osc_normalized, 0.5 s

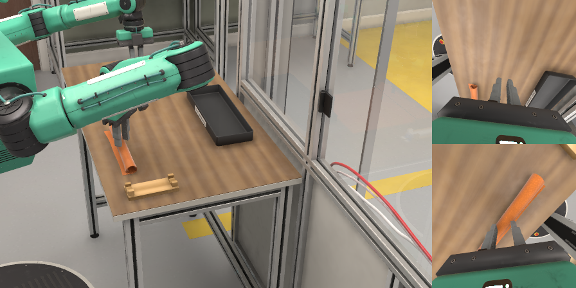R 408 -48 843, 1 -1 -100, -86 -51 0, 31. L 592 193 934, -6 -20 -98, 97 -26 0, 13. Base. Camera -251 -1500 1826, 48 70 -53, 83 -56 2

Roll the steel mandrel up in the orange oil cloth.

[-0.182, 0.043, -0.036, 0.000, 0.000, 0.000, 0.44, 0.000, 0.000, 0.000, 0.000, 0.000, 0.000, 0.77, 0.000, 0.000, 0.000]
